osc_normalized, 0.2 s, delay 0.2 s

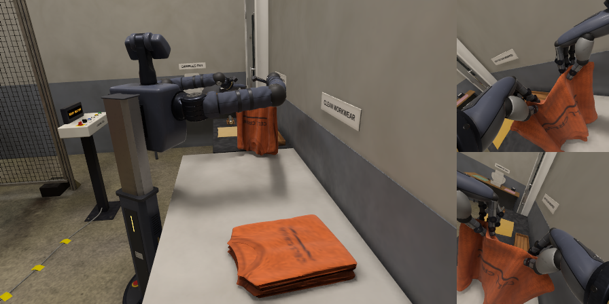R 690 -275 1168, 23 31 -92, 92 23 31, 2, tips 19 34 125, 22 51 126, 8 50 127, -13 47 121, -28 49 110. L 673 -152 1168, 23 -28 -93, -91 26 -31, 2, tips 12 -41 124, 23 -53 126, 4 -61 125, -12 -55 121, -27 -52 109. Base. Camera -865 -918 1499, 80 48 -36, 49 -87 -5

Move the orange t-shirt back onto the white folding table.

[-0.106, -0.020, -0.083, 0.000, 0.000, 0.000, 1.00, 0.000, 0.000, 0.000, 0.000, 0.000, 0.000, 0.000, 0.000, 0.000, 0.000, 0.000, 0.000, 0.000, 0.000, 0.000, -0.106, -0.022, -0.087, 0.000, 0.000, 0.000, 1.00, 0.000, 0.000, 0.000, 0.000, 0.000, 0.000, 0.000, 0.000, 0.000, 0.000, 0.000, 0.000, 0.000, 0.000, 0.000, 0.000, 0.000, 0.000]
